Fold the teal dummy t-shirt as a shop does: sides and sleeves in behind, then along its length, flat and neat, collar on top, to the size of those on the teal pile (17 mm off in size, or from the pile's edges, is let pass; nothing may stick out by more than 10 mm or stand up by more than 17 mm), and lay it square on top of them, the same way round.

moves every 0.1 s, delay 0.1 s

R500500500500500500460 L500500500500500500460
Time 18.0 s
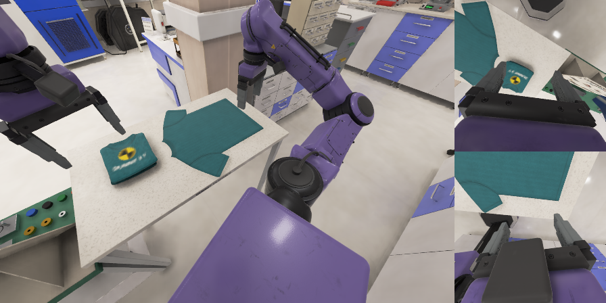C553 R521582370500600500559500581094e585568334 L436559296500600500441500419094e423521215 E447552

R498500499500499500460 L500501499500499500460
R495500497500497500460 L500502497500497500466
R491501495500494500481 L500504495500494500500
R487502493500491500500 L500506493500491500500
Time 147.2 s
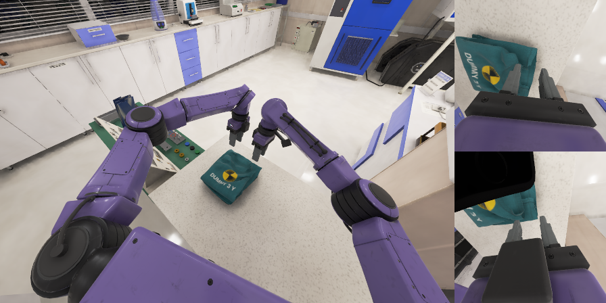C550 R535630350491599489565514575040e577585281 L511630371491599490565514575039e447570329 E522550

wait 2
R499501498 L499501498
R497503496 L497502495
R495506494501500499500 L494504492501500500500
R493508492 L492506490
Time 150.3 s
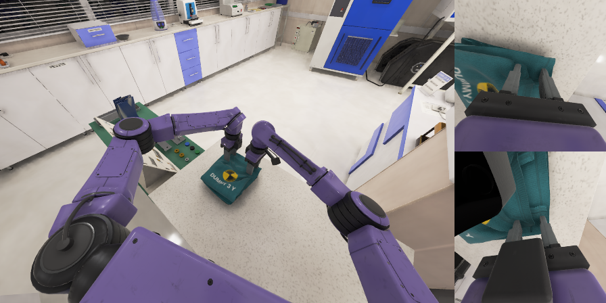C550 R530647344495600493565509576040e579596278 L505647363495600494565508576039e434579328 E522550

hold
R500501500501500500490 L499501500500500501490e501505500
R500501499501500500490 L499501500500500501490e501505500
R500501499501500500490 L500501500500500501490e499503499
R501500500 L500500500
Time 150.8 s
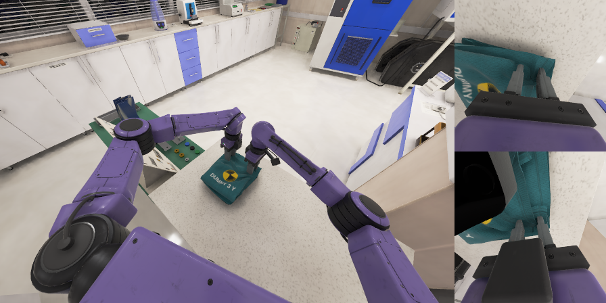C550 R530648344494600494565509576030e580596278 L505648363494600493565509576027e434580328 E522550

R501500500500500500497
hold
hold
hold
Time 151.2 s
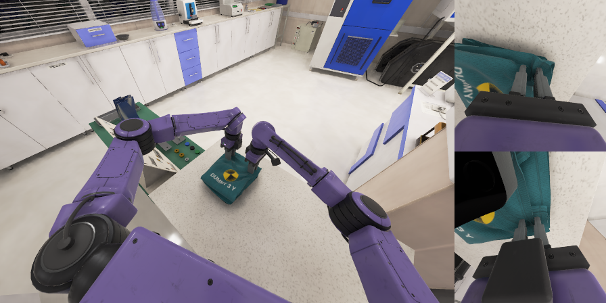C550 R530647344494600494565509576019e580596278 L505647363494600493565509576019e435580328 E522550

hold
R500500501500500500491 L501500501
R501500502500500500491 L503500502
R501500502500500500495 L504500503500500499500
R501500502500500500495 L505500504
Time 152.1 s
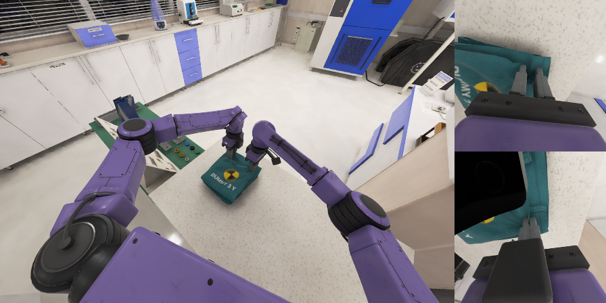C550 R530647345494600493565509576003e579596278 L507647365495600493565509576019e437580328 E522550

R501500501
hold
hold
hold
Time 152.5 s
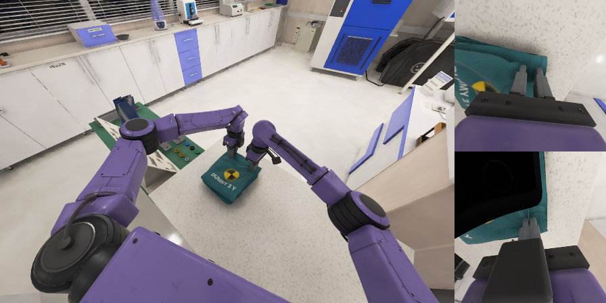C550 R531647345494600493565509576003e579595278 L507647365495600493565509576019e438580328 E522550

L500499501501501499523
R501500501 L500498501
R501498501 L500496500502500498500
R502497501 L501494500503500497500
R502496500 L500492500504500496500
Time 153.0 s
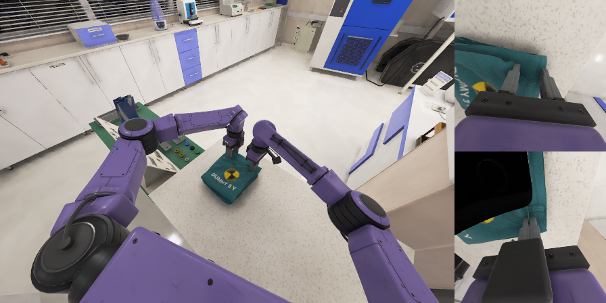C550 R531647345494600493565509576003e579595278 L507646365496600495565506576042e436580328 E522550

R501496500 L500492500505500496500
R501496500 L499491498505500496500
R501496500 L498491496505500496500
R501495500 L497492494504500496500
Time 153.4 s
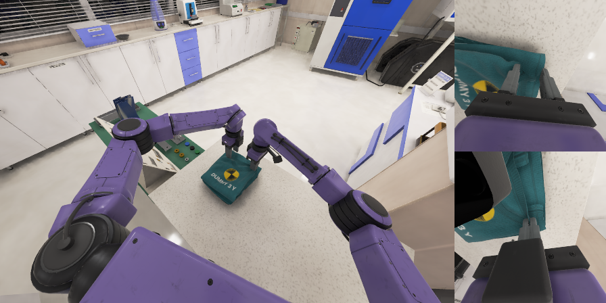C550 R531646345494600493565509576003e580594278 L507643365501600501565499576042e431579327 E522550

R501495499 L496495493504500496500
R501495499 L496499493504500496500
R501495500 L497503494505500496500
R501495500 L498507496504500496500
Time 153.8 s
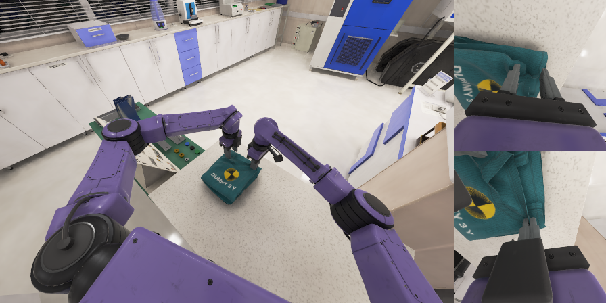C550 R532644345494600494565509576003e581593278 L506642363506600506565492575042e426579326 E522550

R501496500 L499510497503500497500
R500497499 L499511499502500498500
R500498500 L500509499
L500506500
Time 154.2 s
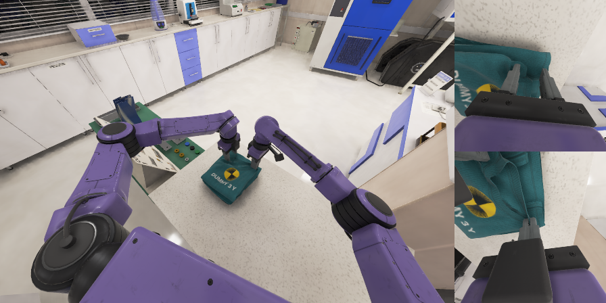C550 R532643345494600494565509576003e581593279 L506645362509599510565487575042e424581325 E522550

R500499500
hold
hold
hold
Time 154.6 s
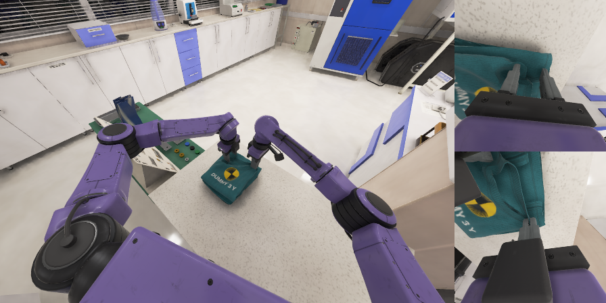C550 R532642345494600494565509576003e581593279 L506646362509599510565486575042e424582325 E522550

L498501498
L497501496
L496501494501499500500
L496501493
L497501494
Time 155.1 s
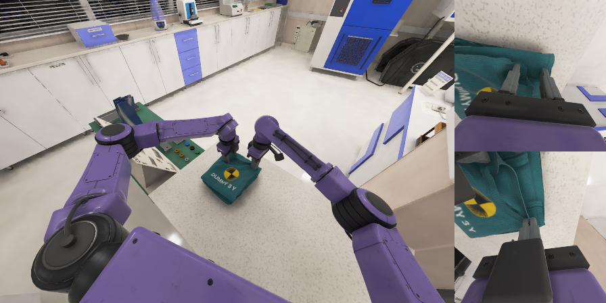C550 R532642345494600493565509576003e581593279 L504646361509599511564486575042e422582324 E522550

hold
hold
hold
L499501499500500500480
L498501497
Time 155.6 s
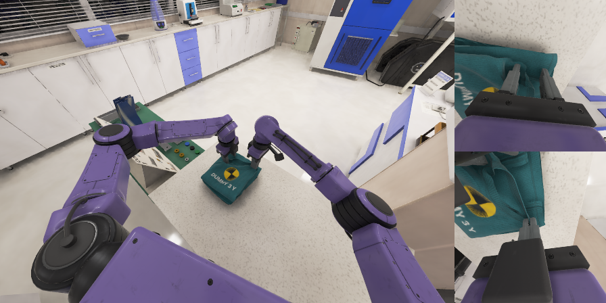C550 R532642345494600493565509576003e581593279 L504646360509599511564486575042e421582324 E522550

L497501496499500500500
L497500497
L498500497
L498500496
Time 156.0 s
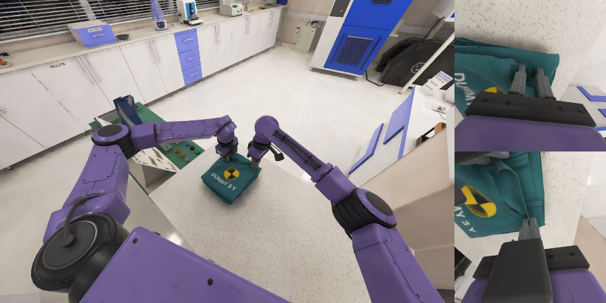C550 R532642345494600493565509576003e581593279 L503646359509599510564486575022e420582323 E522550

hold
hold
hold
hold
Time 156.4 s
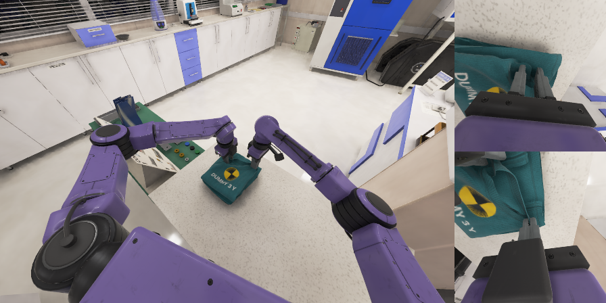C550 R532642345494600493565509576003e581593279 L503646358509599510564486575022e420582323 E522550

L500501500500500500490
L500500500500500500490
L500500500500500500493
L500500500500500500494
hold
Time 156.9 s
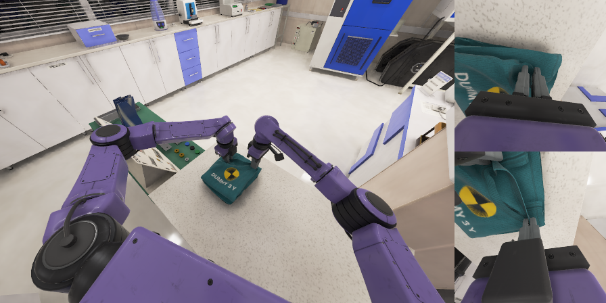C550 R532642345494600494565509576003e581593279 L503646358509599510564486575003e420582323 E522550

hold
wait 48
L501498501499500500500
R500499500 L502495502498500501500
R501498500 L503492504497500503500
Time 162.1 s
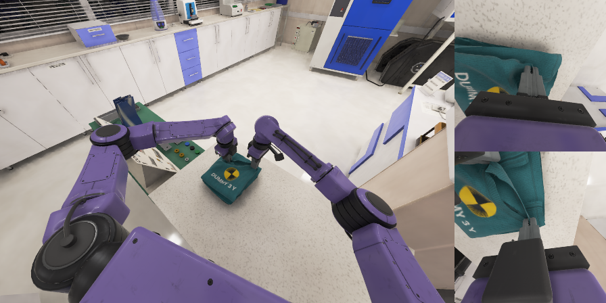C550 R532642345494600494565509576003e581593279 L503646358509599509564487576003e420581324 E522550

R501497500 L503491505496500504500
R501497500 L503490506495500505500
R500497500 L503491506495500505500
R500497500 L503491506495500505500
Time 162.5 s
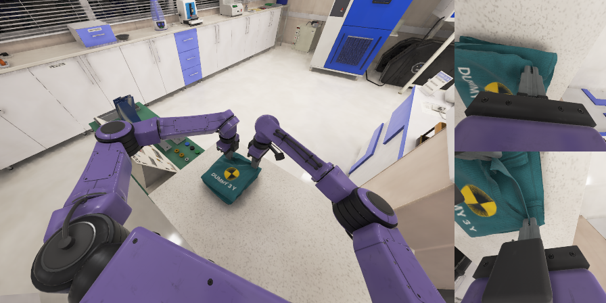C550 R532641345494600494565509576003e581592279 L504643360504600504565495576003e425579325 E522550

R500497500 L503492506495500504500
L502494504495500504500
R500498500 L502496503496500503500
hold
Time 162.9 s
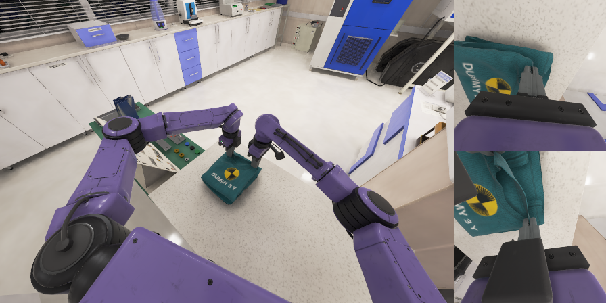C550 R532641345494600494565509576003e581592279 L505641362499600499565501576003e429577327 E522550

L500499501
hold
hold
hold
hold
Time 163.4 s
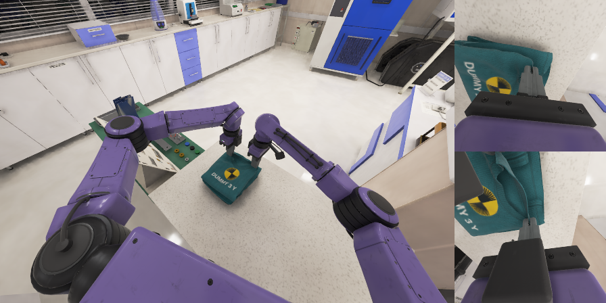C550 R532640345494600494565509576003e581591279 L505640362498600497565503576003e430577327 E522550

R500498500499500500500e497502500 L501498500499500501500
R500496501 L501496501498500502500
R501493502498500502500 L502493502497500503500
R501492502497500502500 L502492502497500503500
R502492502497500503500 L503492504496500504500
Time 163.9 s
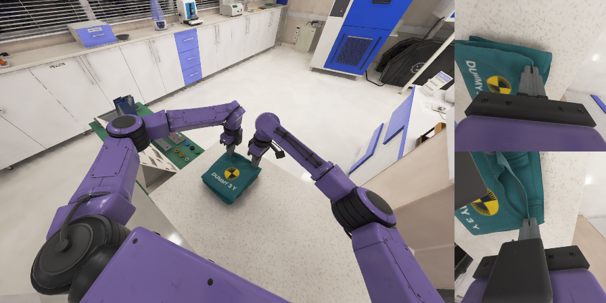C550 R532639346493599492565511576003e580591279 L505639362496600495565506576003e433575328 E522550

R502494502497500503500 L503494504496500504500
R503497503497500503500 L504496505496500504500
R503499503497500503500 L504498505496501504500
R503500503497500503500 L504500505495500504500
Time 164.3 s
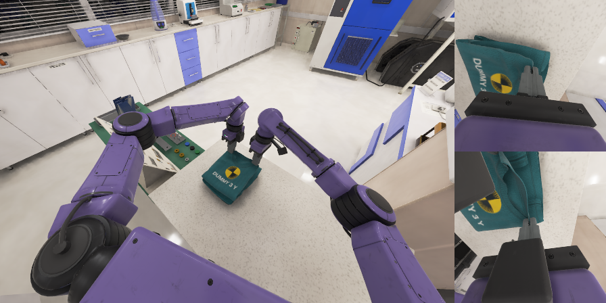C550 R533637347490599488564516575003e579590280 L506637364492599490564513575003e439574328 E522550

R503500503497500503500 L504500505496500504500
R503500503497500502500 L504500505496500503500
R503500503 L504500504497500503500
hold
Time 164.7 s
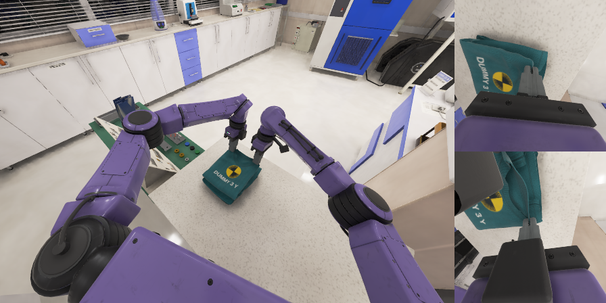C550 R534637348487598484564520574003e577589281 L507637366487598485564520574003e445573329 E522550

hold
L500499500
hold
hold
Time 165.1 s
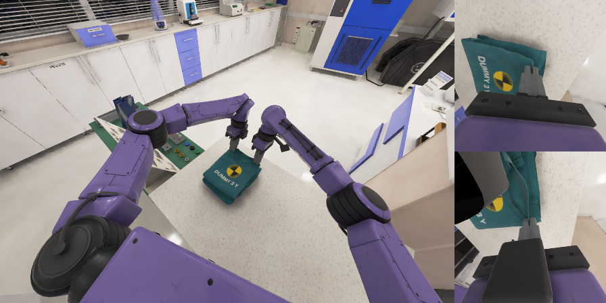C550 R534637348487598484564521574003e576589281 L508637366486598484563521574003e446573329 E522550

hold
R501500501499500501500 L501500502
R502500501498500502500 L502501503499500501500
R502502502497500503500 L503503505497500502500
R503504503496500504500 L504505505496500503500
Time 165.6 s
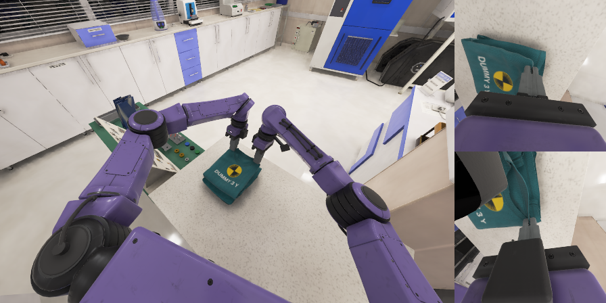C550 R534637348486597483563522574003e575589281 L508637367486598483563522574003e448573329 E522550

R503506503496501504500 L503507505496500504500
R502507502496501504500 L503508504496500504500
R502509501496500504500 L502510503496500504500
R502512501496500504500 L502511502496500504500
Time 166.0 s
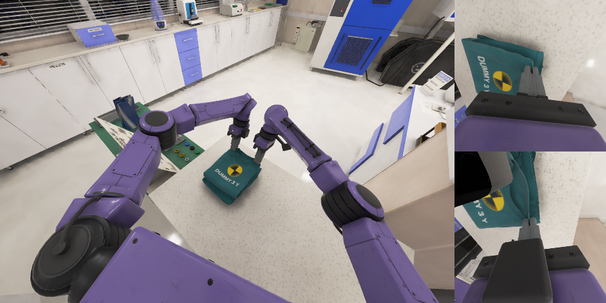C550 R535639349481596478563529572003e572588282 L509640368482596478562529573003e456574328 E522550

R501513500496500503500 L501511501497500503500
R501512500497500502500 L501509501498500502500
L500506500
R500503500
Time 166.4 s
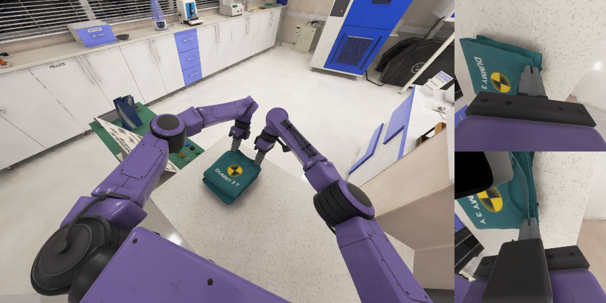C550 R535643349478594474561534571003e568588282 L510643369478594475561533572003e460576327 E522550

hold
hold
R500500501501500500526 L501500501501500500525
R501500501502500499500 L502500502501500499500
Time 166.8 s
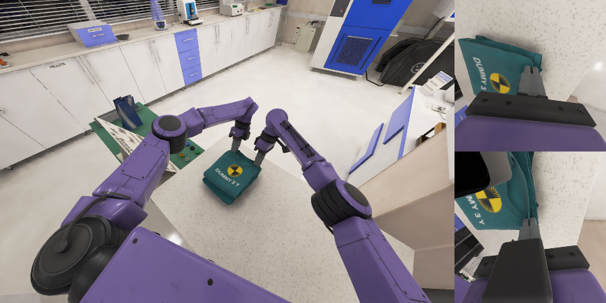C550 R536644349478594474561535571003e567588282 L510644369478594474561534572003e460577328 E522550

R502500502503500497500 L503500503503500498500
R503500503504500496500 L504499504504500496500
R504499504505500495500 L505500505505501495500
R505499505506500495500e510505497 L505500507506500495500
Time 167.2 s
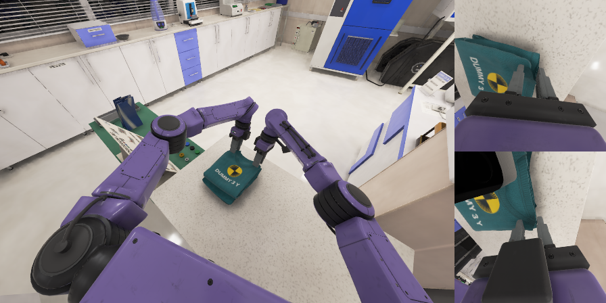C550 R536644350480595477562531572029e569589282 L511644370480595477562530572028e459577328 E522550

R505499507507500494500 L507500508506500495500
R507500508507500494500 L508498509506500495500
R507499509507500494500 L508498508506500494500
R507497508507500494500 L507496507506500494500
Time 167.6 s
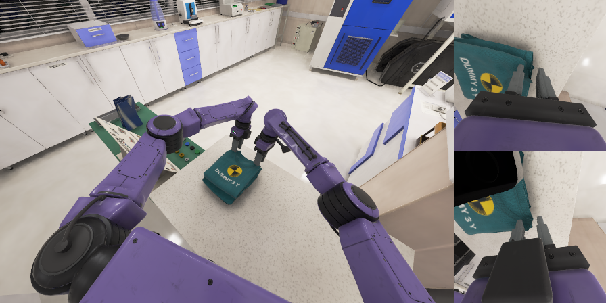C550 R538644353487598485564520574029e572590281 L513643373486598484564521574028e456577328 E522550

R505491505507500494500 L503490505507500494500
R502484502507500495500 L501483503506500495500
R500478499506500495500 L498478500506500495500
R497475496505500496500 L496476498505500496500
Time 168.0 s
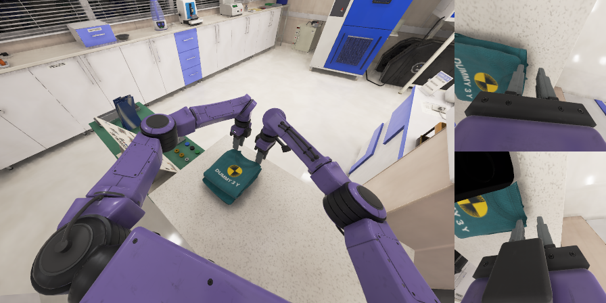C550 R540640354494600493565509575029e576588281 L514640374493599492565511575028e451575329 E522550

R494475493504500496500e511493498 L494477496504500496500
R492477491503500497500e510494498 L492478494504500497500
R490480489502500498500e508496498 L491482492503500497500
R491484488502500498500 L491484491
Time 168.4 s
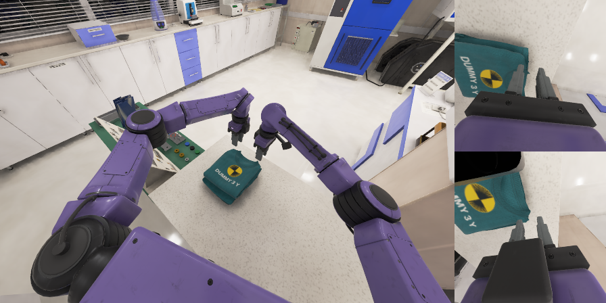C550 R538633353498600498565503576029e579586280 L513633373497600497565504576028e444573329 E522550

R492488489 L492488492502500498500
R493492491501500499500 L493491493
R495495495
hold
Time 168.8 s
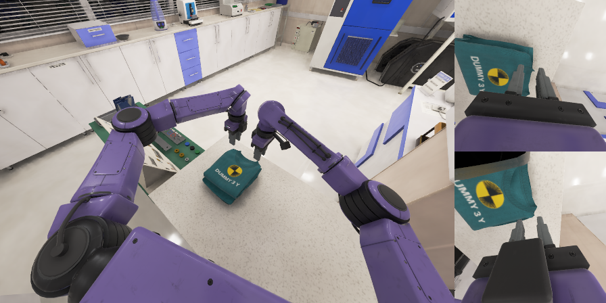C550 R535628349500600500565500576029e582585280 L509628371500600500565500576028e437570328 E522550

hold
hold
R498500497500500500518 L497499497500500500519
R495499493 L494499493
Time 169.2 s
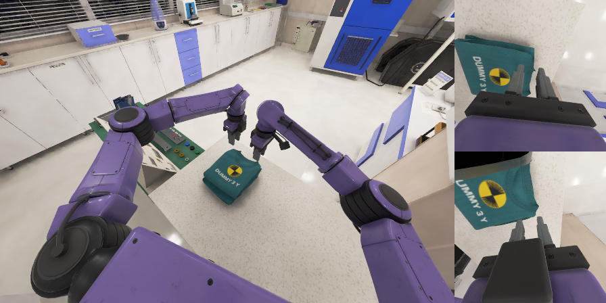C550 R534628348500600500565500576030e582584280 L509628370500600500565500576030e437570328 E522550

R491498488499500500500 L490498489499500500500
R487498485499500501500 L487498484
R484498481e504501499 L483497480499500501500
R481498478499500501500e504503498 L480498477499500501500
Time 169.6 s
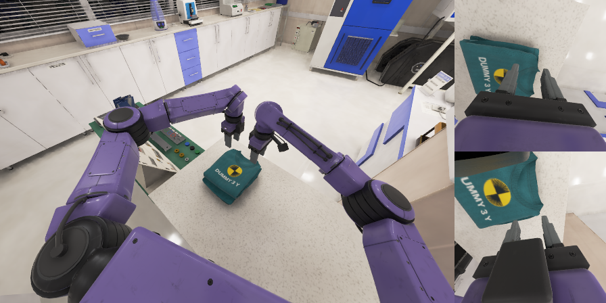C550 R532627345500600500565501576047e583584280 L506627367500600499565501576047e433570327 E522550

R480498476498500501500 L479498476498500502500
R479499475498500501500 L478499475
R479499475498499501500 L478499474498500502500
R479499475498499501500e500501500 L478500474498500501500
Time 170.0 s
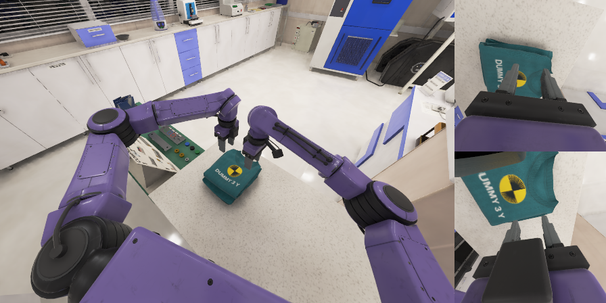C550 R524627336498600498565502576047e585584279 L499627358498600498565503576047e422570324 E522550

R480500476498500501500e500500500 L479500475498500501500
R479500476498500502500e498501501 L479500475498500501500
R480502476e500500500 L479501475
R479503476e497502501 L479503475
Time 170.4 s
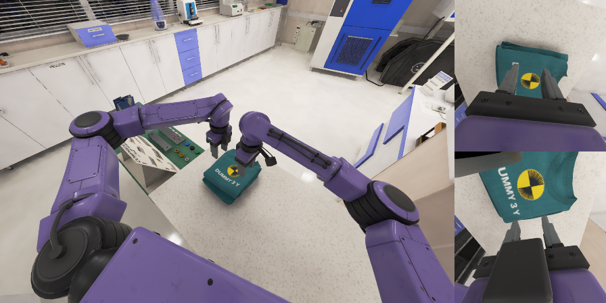C550 R518627328497600496565505576047e585584279 L491627349497600496565505576047e414570321 E522550

R480506476 L479506475499500501500
R480508476 L479508475
R480510477499500501500 L479511475499500501500
R480512477e494507501 L480512476
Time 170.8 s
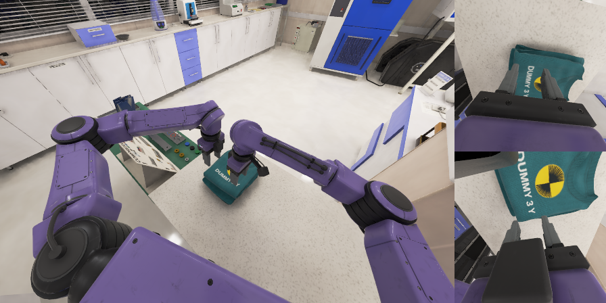C550 R511629320496600496565505576047e584585279 L484629341496600496565505576047e406571316 E522550

R483512479e495510500 L482512479499500501500
R485511482 L484510481
R488508486 L488508485
R491507490499500500500 L491506489
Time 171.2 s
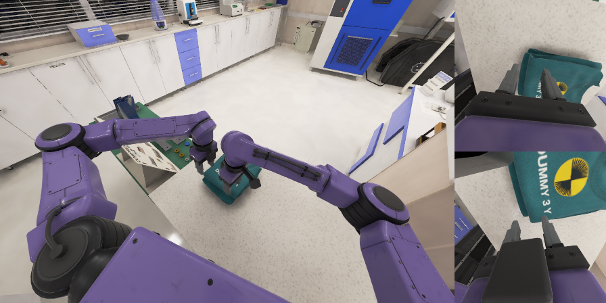C550 R505633313496600495565506576047e582588279 L478633334496600495565506576047e400573312 E522550

R495504494 L495504494
hold
hold
hold
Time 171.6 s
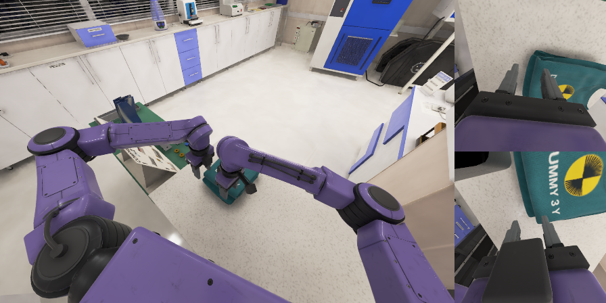C550 R503634311496600495565507576047e581588280 L476634332496600495565507576047e398573310 E522550

hold
R500501500 L500501500
R500503500 L500503500
R500505500 L500505500
R500506500 L500506500
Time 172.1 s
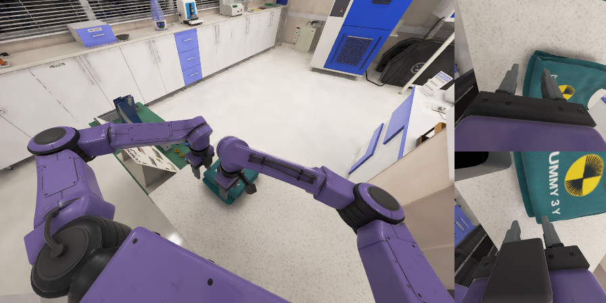C550 R503635311496600495565507576047e581588280 L476634332496600495565507576047e398573310 E522550

R500507500 L500507500
R500507500 L500507499
R500507500 L500507499
R500507500 L500507499
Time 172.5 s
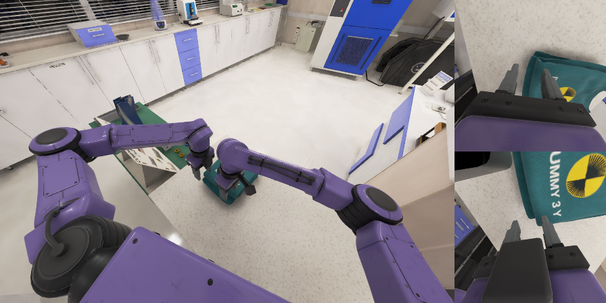C550 R503637311496600494565507576047e581589279 L476637332495600495565507576047e399574311 E522550

R500507499e500508498 L501507500499500500500
R500507499 L501507500
R500507500 L501507500
R500507500 L500507500
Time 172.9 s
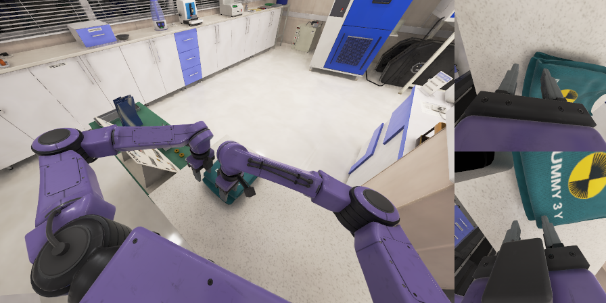C550 R503639311496600494565507576047e581591279 L476639331495600494565507576047e399574311 E522550

R500507500 L500507499
R500507500 L500507499
R500507500 L500507499
R500507500 L500507500
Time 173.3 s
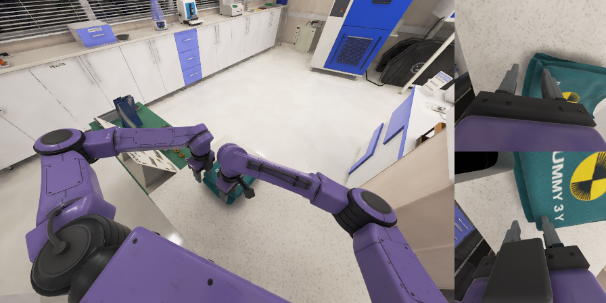C550 R503642311496600494565507576047e581593278 L476642331495600494565507576047e399575311 E522550

R500507500 L500507500e501505500
R500507500 L500507500e501507500
R500507500 L500507500e500505500
R500507500 L500507500
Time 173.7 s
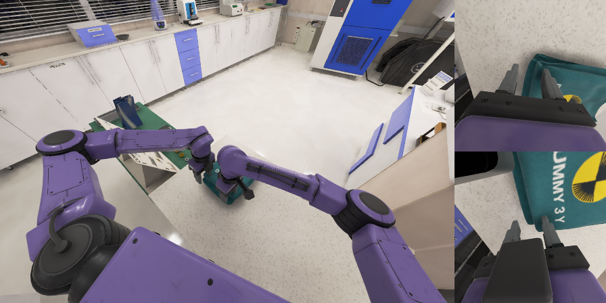C550 R503644311496600494565507576047e581594278 L476644331495600494565508576047e399577311 E522550

R500507500 L500507499
R500507500500500501500 L500507499
R500507500 L500507500
R500508500e501508497 L500508500
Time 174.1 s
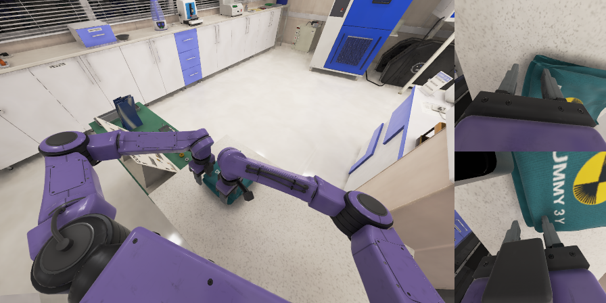C550 R503647311495600495565507576047e581596278 L476647331496600494565507576047e399578311 E522550

R500500500 L500500500
hold
hold
hold
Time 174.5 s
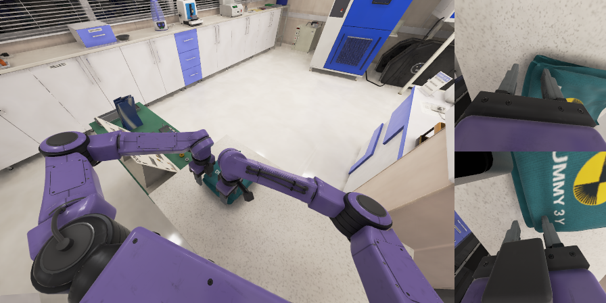C550 R503647311495600495565507576047e581596278 L476647331496600495565507576047e399578311 E522550

hold
hold
hold
R500501499500500500500
R499501498 L499500499
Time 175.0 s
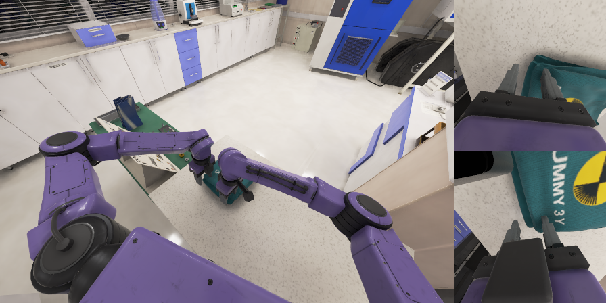C550 R503647311495600495565507576047e581596278 L476647331496600494565507576047e399578311 E522550

R498501497 L498500498
R497501496 L497501497
R497501496 L497501497
R497501495 L497501497
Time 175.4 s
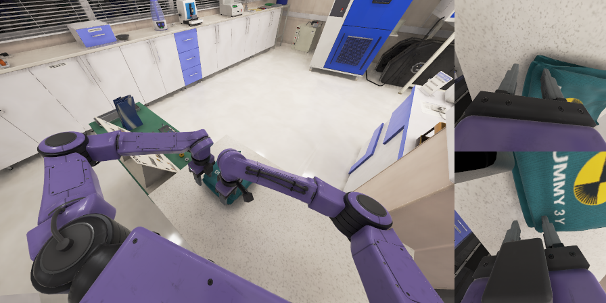C550 R502647310495600495565507576047e581596278 L476647331496600494565507576047e398577311 E522550

R497501496 L497501497
R497501496 L497501497
hold
hold
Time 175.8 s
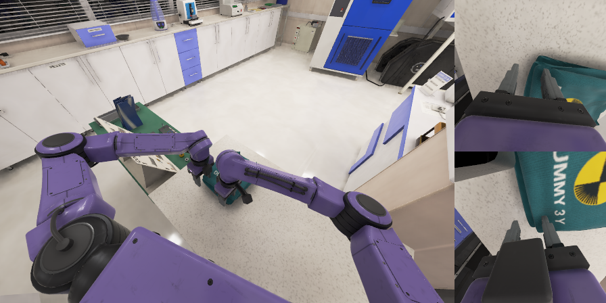C550 R501647309495600495565507576047e580596278 L475647330496600494565507576047e398577310 E522550

hold
hold
R500501500500500499500 L500501500501500500500
R500501500501500498500 L501501501
R501501501502500498500 L501501502502500499500
